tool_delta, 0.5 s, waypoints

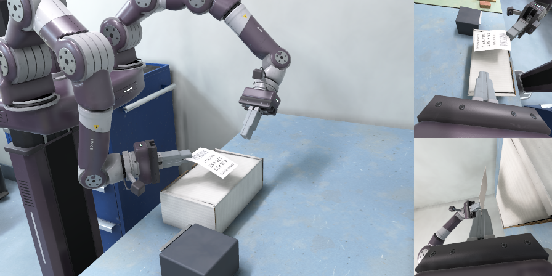R -71 418 864, 96 1 28, -1 100 0, 0. L 85 401 950, -43 71 -56, -79 1 61, 0. Base. Camera 571, -2 40 92, 100 5 0

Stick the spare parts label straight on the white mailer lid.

R467521520500498500499 L500500500500500500501 B500500500
